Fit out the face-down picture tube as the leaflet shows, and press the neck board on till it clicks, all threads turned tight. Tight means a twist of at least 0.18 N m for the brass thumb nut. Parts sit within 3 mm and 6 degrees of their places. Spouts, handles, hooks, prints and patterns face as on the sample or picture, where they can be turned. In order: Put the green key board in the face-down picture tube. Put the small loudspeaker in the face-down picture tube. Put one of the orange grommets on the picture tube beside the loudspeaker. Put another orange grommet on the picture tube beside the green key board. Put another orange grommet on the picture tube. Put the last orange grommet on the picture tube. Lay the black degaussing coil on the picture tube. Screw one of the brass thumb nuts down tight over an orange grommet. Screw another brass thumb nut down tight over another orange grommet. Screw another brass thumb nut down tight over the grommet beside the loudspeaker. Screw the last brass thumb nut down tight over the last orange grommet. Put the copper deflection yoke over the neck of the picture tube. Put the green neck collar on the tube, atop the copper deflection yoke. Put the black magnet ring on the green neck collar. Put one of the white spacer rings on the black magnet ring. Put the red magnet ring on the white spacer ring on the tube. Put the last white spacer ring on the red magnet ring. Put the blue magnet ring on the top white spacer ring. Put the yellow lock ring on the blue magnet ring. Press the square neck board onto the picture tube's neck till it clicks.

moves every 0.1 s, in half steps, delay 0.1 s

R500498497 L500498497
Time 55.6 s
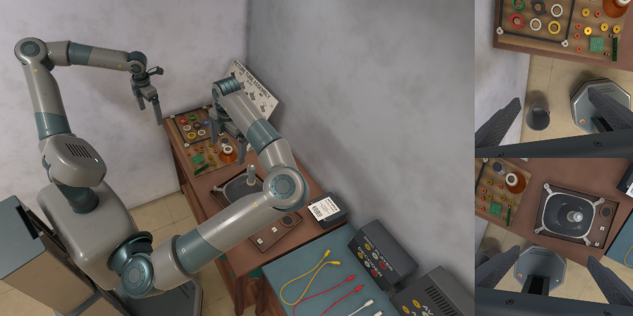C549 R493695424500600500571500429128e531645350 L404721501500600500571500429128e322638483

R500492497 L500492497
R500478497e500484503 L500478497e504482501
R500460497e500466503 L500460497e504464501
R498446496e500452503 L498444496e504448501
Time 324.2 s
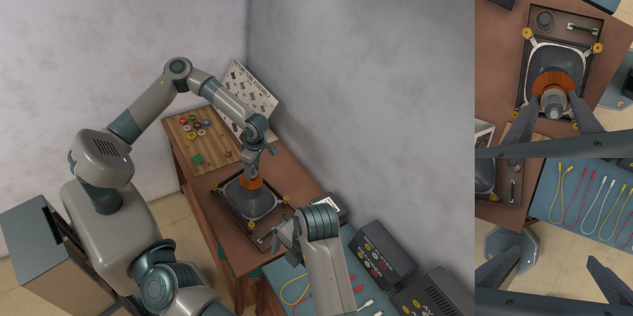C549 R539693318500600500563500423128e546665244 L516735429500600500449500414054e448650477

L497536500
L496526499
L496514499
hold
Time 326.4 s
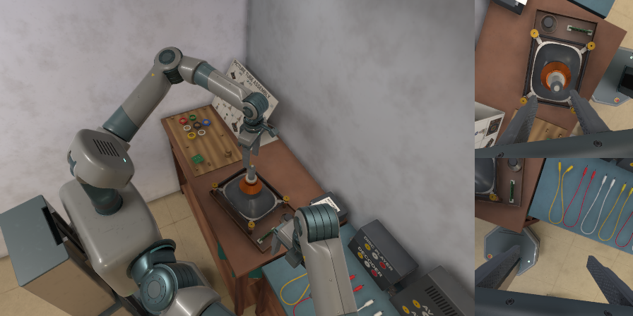C549 R539693318500600500563500423128e546665244 L514714434500600500450500413062e440640478

L432524611500490500487e414522558
L432532611500488500500e417530555
L433536610502488501500e417532551
L433538610502486501500e418534546
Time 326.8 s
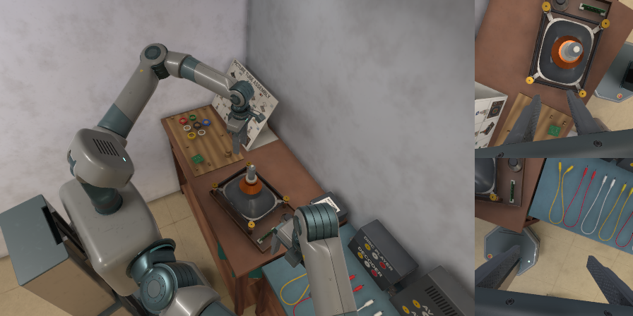C549 R539693318500600500563500423128e546665244 L503717453501600500455500411049e425644489

L433540610502486501500e419536542
L433542610500486500500e420538537
L434542608500486500500e420540533
L434544608500486500500e424540528
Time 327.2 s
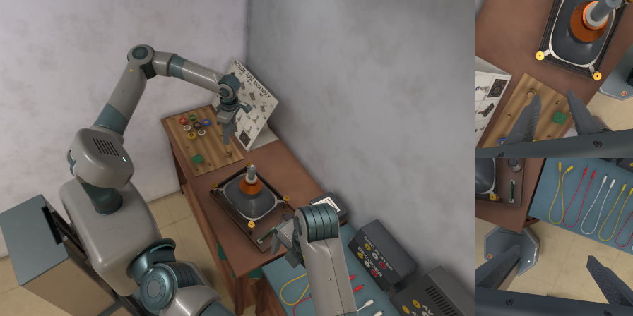C549 R539693318500600500563500422128e545665244 L491725472500600500462500407049e410650496

L434544608502486501500e429540525
L435546607502486501500e433536520
L435546607502486501500
L435548607500486500500
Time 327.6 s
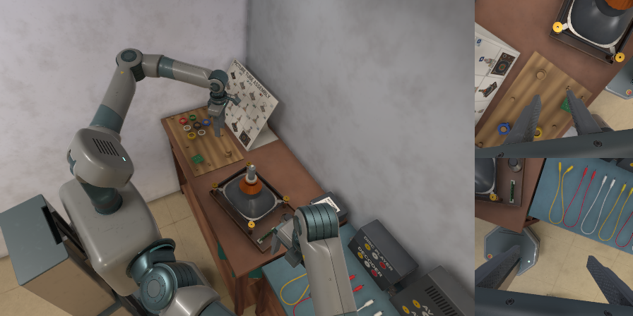C549 R539693318500600500563500423128e545665244 L480733491500600500470500404049e396657501

L435548607500486500500
L435550607501486498500e448534509
L435550607503486500500
L435550607503486500500
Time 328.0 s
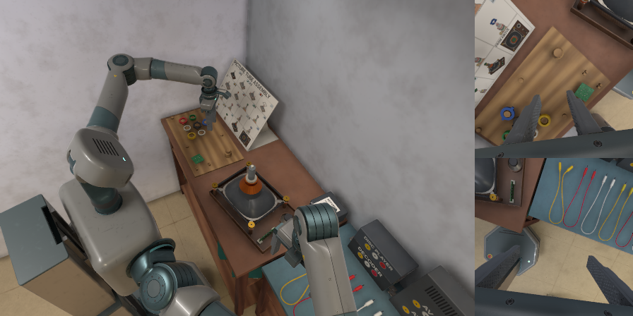C549 R539693318500600500563500423128e545665244 L469741510500600499479499402049e385664503

L437550605502486501500
L437550605502486501500
L438552603502486501500e480532503
L438554603501486498500e488528503
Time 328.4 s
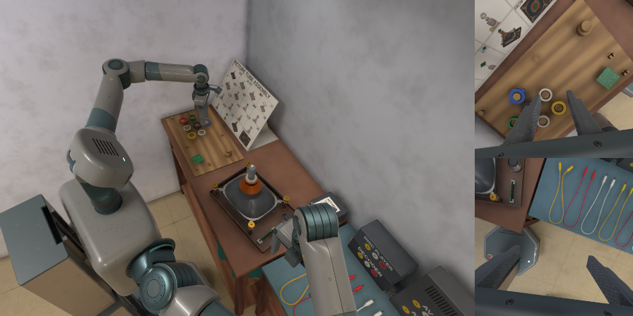C549 R539693318500600500563500423128e545665244 L459751528500600499487499401049e378670504

L438554603501486498500
L438558603503488500500
L439558602503490500500
L443560593503492500500
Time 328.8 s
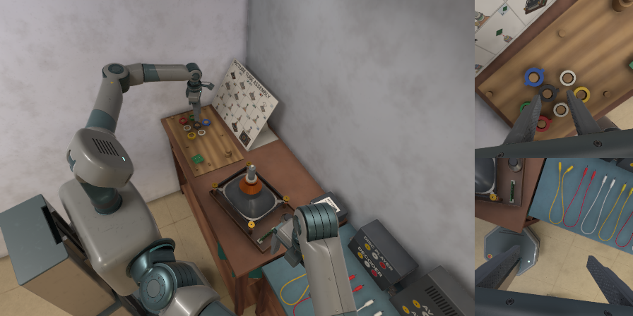C549 R538693318500600500563500423128e545665244 L448760547500600499495499400049e376675505

L449558582502494501500
L463550560e529530502
L477540538
L490522517
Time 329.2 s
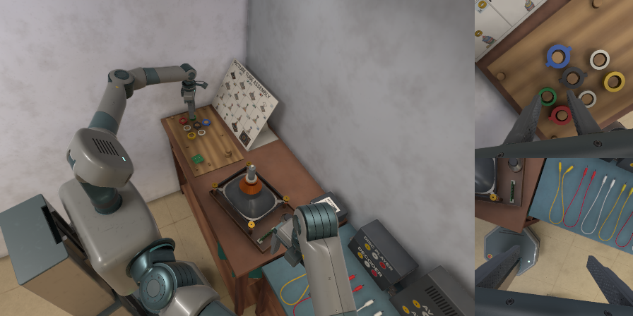C549 R538692318500600500563500423128e545665244 L439771562500600499499499400049e379682505

hold
hold
hold
hold
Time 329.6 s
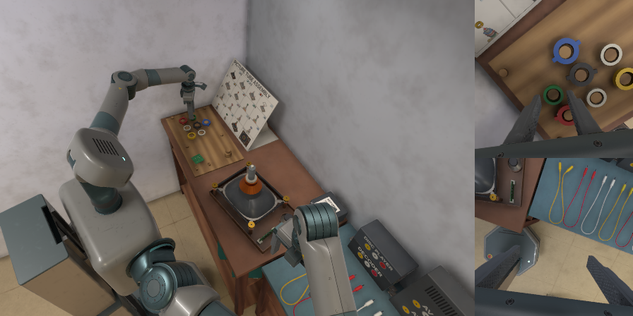C549 R538693318500600500563500423128e545665244 L438774564500600500499500400049e380683505

hold
L500498497
L501498496
hold
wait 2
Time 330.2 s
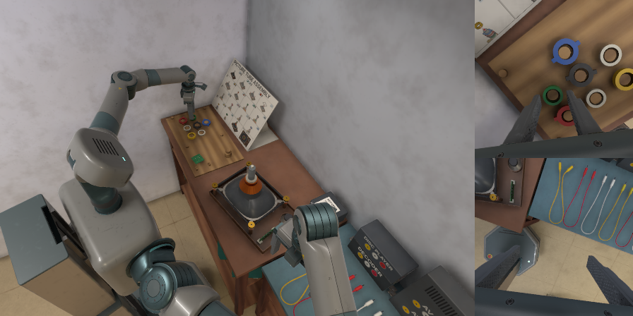C549 R538693318500600500563500422128e545665244 L438774564500600500499500400049e380683505

L498508499
L499518502
L499526502
L500524500
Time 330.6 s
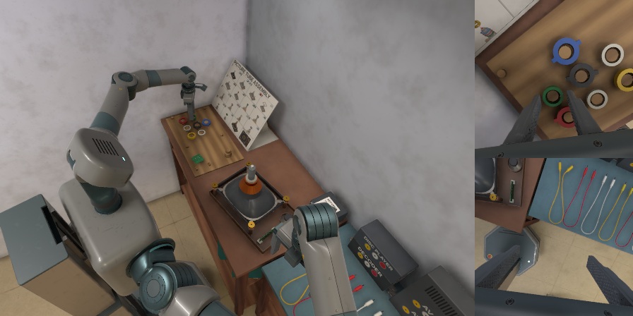C549 R538693318500600500563500423128e545665244 L438776564500600500499500400049e381684505

L500516500
hold
hold
hold
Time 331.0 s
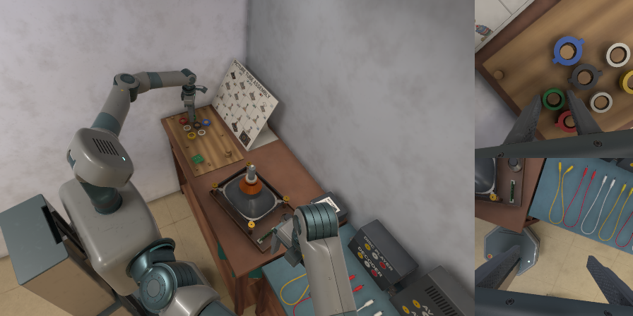C549 R538693318500600500563500423128e545665244 L438779565500600500499500400049e382686505

L500498497501500498485
hold
hold
L498498499500500500493
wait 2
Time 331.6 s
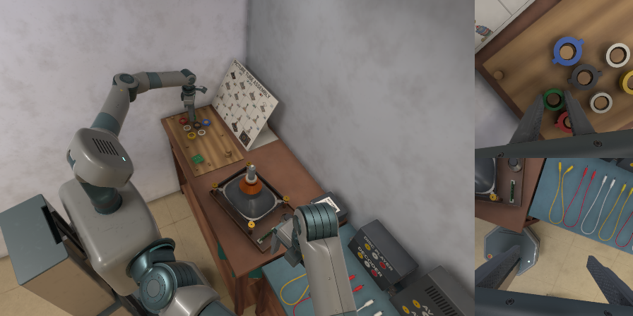C549 R538693318500600500563500423128e545665244 L438779564500600500499500400038e381686505

L498484499500500500504
L501468496
L509444482
L519430462e484458498
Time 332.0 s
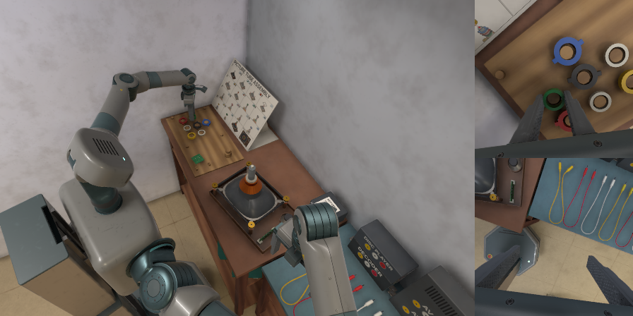C549 R539693318500600500563500423128e545665244 L438777564500600500499500400038e381685505

L533422435
L545420416
L555424403
L558428396e498460496
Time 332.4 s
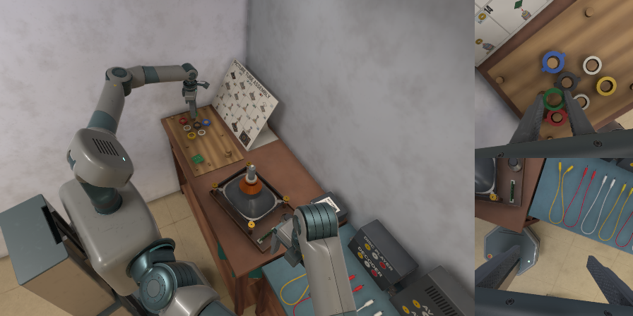C549 R538693318500600500563500422128e545665244 L443765555500600501499501400038e376678505

L559432394e510462497
L560436390e515460496
L560438390
L561440388
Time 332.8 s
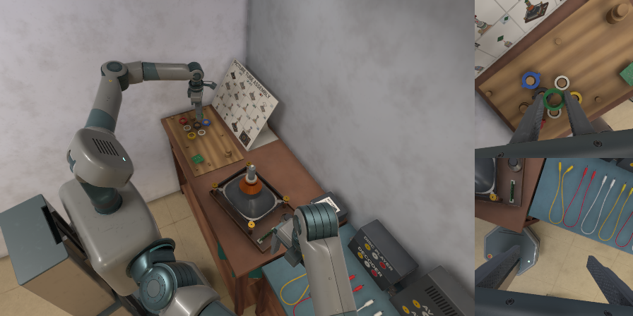C549 R539692318500600500563500423128e546665244 L454753537500600501499501400038e376671504

L563442389
L563444389e546464495
L563446389e550460493
L563446389
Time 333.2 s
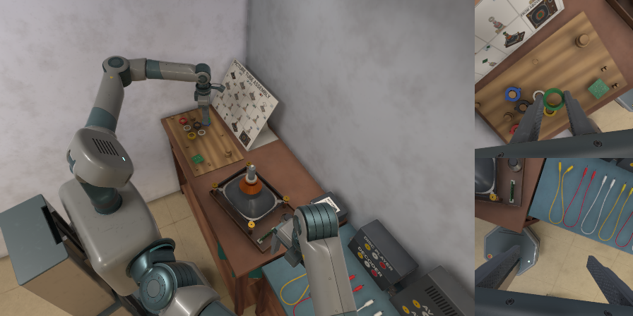C549 R539693318500600500563500423128e546665244 L465743518500600501499501400038e381665504

L562446387
L561448388
L561450388e573458482
L562450387
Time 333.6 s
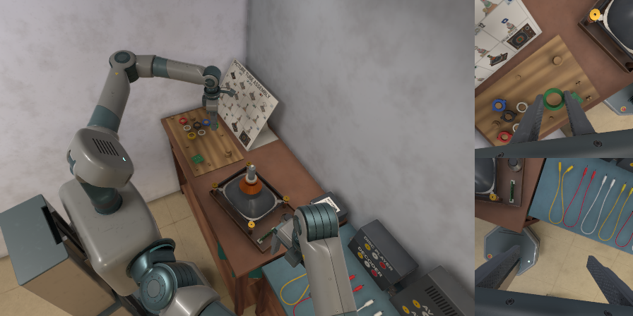C549 R539693318500600500563500423128e546665244 L477733496500600501499501400038e394656501

L564450388
L562452387
L562454387e587462467
L562456387e589460461
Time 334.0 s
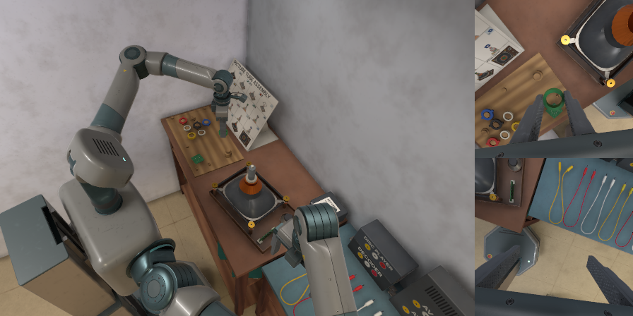C549 R539693318500600500563500423128e545665244 L489725477500600501499501400038e408649496

L563458385e591460455
L563460385e591464451
L563462385e592468447
L563464385e591470441
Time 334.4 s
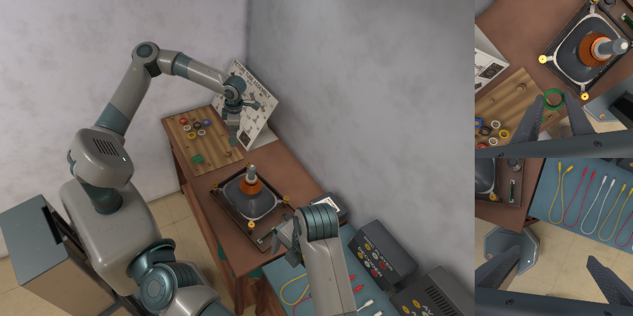C549 R539693318500600500563500423128e546665244 L499718459500600501499501400038e420643490

L563470385e592474437
L562480387e592480434
L556498402e581492441
L543516422
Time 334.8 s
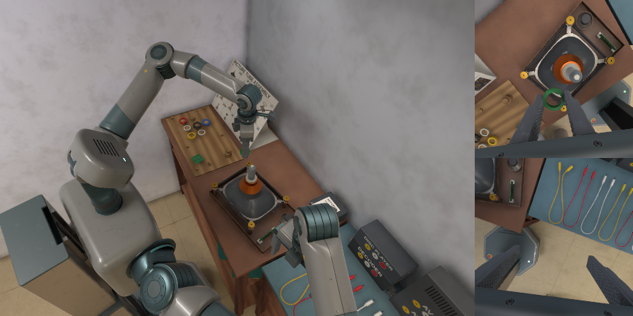C549 R539693318500600500563500423128e546665244 L511713439500600501499501400038e436638479

L525528454
L508530479
L499522494
hold
